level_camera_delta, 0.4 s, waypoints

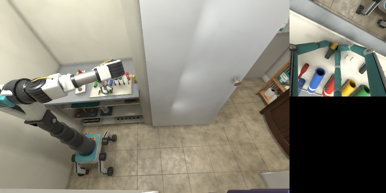R -454 978 787, 0 99 11, -100 0 3, 17, tips 0 -31 199, 6 3 199, -6 3 199. Base. Camera 998, -8 81 59, 100 9 0

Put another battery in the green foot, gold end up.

R502498500500500500499t500500500i500500501m501500500 B500500500
